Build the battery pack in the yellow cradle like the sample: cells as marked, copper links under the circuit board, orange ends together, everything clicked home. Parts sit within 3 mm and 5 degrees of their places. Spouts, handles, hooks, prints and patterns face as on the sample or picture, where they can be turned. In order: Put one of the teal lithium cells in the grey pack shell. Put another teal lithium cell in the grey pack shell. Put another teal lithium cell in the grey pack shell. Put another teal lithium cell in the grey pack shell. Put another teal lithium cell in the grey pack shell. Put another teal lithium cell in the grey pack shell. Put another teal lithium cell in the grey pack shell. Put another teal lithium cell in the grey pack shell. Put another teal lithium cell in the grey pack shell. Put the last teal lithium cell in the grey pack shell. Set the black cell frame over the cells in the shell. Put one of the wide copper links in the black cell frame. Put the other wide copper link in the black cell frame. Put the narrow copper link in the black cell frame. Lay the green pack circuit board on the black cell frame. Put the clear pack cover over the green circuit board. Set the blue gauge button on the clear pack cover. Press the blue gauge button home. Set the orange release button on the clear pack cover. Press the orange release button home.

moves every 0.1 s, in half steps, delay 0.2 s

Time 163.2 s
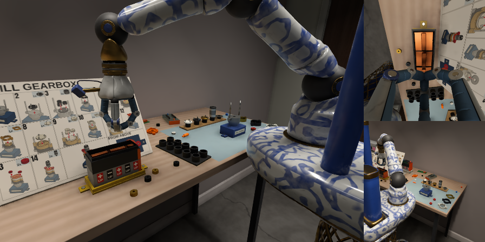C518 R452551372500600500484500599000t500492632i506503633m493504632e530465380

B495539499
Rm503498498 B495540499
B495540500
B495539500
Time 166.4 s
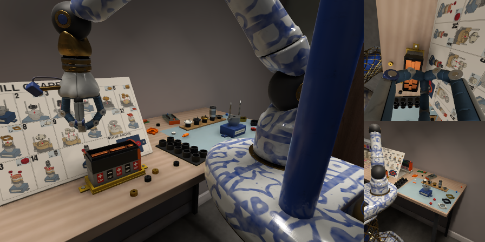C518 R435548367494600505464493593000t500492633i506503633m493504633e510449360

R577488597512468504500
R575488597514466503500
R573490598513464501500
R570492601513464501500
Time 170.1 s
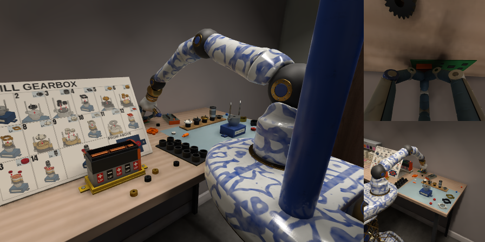C518 R443583500461585537410473466000t500492633i506504633m493504633e516489426

Rt500506496i491495493m508495494
Rt500507495i490494492m509495493
R502500495500502500500
R506500489500506500500
R509500479500508500500t500505497i492495494m507495495
R511500472500510500500i493496494m506495495
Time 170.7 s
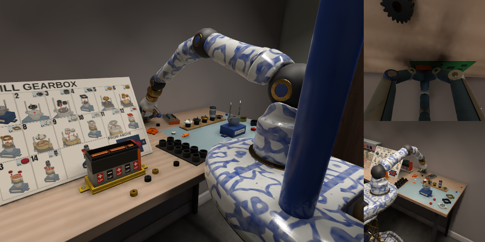C518 R443583499462585537409473468000t500493632i505503632m494504632e516489425

R512500471499512498500t500504498i494496496m505496496
R512500471499512498500t500505497i493496494m506496495
R512500471500512500500i492495494m507495495
R512500471500514500500t500506496i491495493m508495494
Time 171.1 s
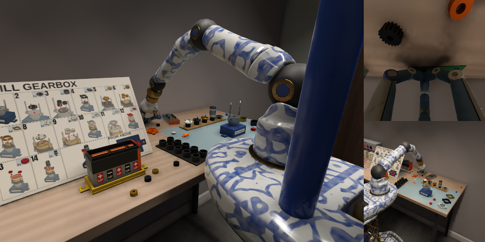C518 R446583494465585540407474475000t500492632i506503633m494504632e514483421

R512500471500514500500m509494493
R512500471500512500500
R512500471499508498500t500505497i493496494m506496495
R510498477499506498500t500501499i497498498m502498498
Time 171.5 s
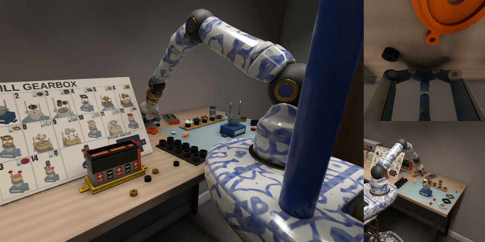C518 R449583488469585543405473484000t500492632i506503633m494504632e510477414

R507494486i498498498m501498498
R502486493
R501480497
R502476499
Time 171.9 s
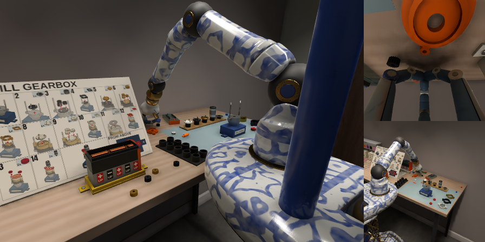C518 R451582484471585544404474488000t500492632i506503633m493504632e508474409

R500478500
R500484500
hold
hold
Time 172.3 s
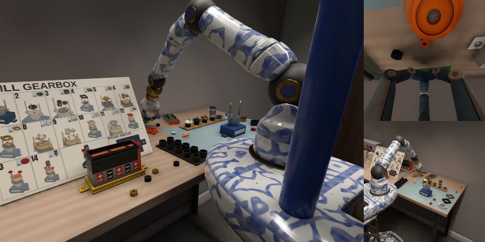C518 R451578483471585544404474488000t500492632i506503633m493504632e509471408

hold
R498500507
R493498516
R487498527500496500500m503498499
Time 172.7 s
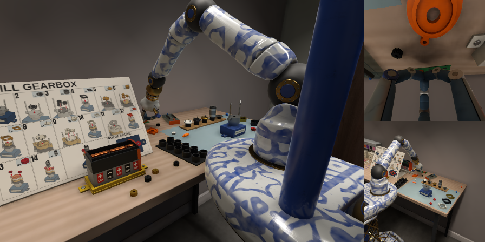C518 R451577484471585544404474488000t500492632i506503633m493504632e509470408

R482500537500490500500
R480502549500482500500
R478504554501474502500
R480508549501474502500t500502499
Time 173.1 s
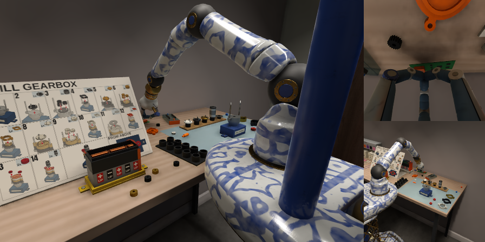C518 R447577490469585542405474483000t500492632i506503633m493504633e510474413

R485514538501480502500
R490520523501488502500
R495524510
R500520504
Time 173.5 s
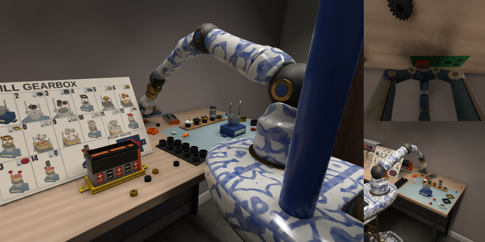C518 R443580499462585537409474467000t500492632i506503633m493504633e516485424

R500512500
hold
R500506500
Rt500505498i494496496m506497496
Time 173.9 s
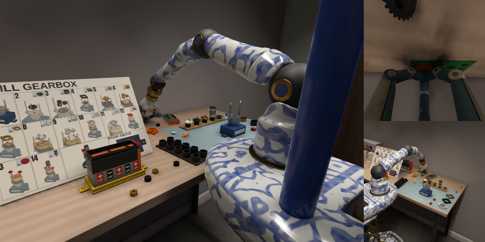C518 R443583500461585537410473467000t500492632i506503633m493504632e517489426

Rt500507496i491495493m509495493
R499504498i490494493
R500504496500502500500
R503504492
R505504490499502498500
R505504490499504498500
